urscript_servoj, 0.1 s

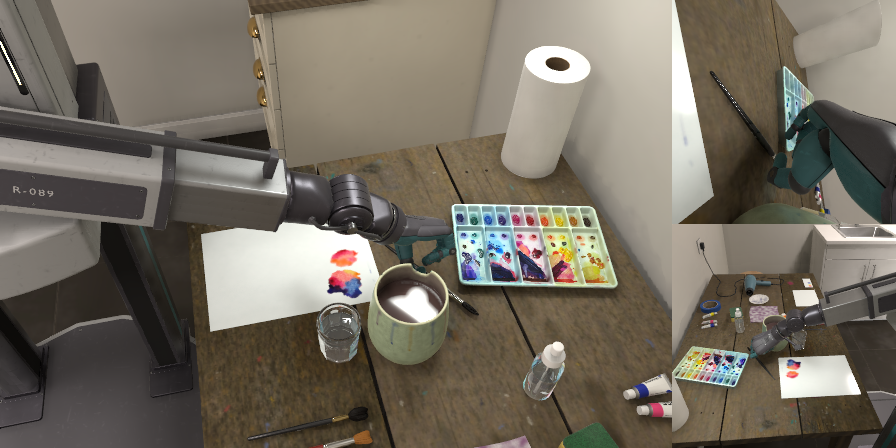R joints -86 70 130 3 -24 -48, 109 717 36, 43 26 -86, -52 86 0, 9, tips 17 28 104, 18 67 105, 6 36 86, -9 31 78, -18 32 70. Torso joints 682. Camera 683 440 887, -64 13 -76, 21 98 -1
servoj([-1.4966, 1.2295, 0.130, 0.0551, -0.4160, -0.8389])
rq_move(231)
set_thumb([0.017, 0.028, 0.104])
set_index([0.018, 0.067, 0.105])
set_middle([0.006, 0.036, 0.086])
set_ring([-0.009, 0.031, 0.078])
set_little([-0.018, 0.032, 0.070])
set_torso([0.682])

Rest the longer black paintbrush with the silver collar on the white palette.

servoj([-1.4983, 1.2226, 0.133, 0.0524, -0.4101, -0.8358])
rq_move(230)
set_thumb([0.018, 0.028, 0.105])
set_ring([-0.009, 0.031, 0.077])
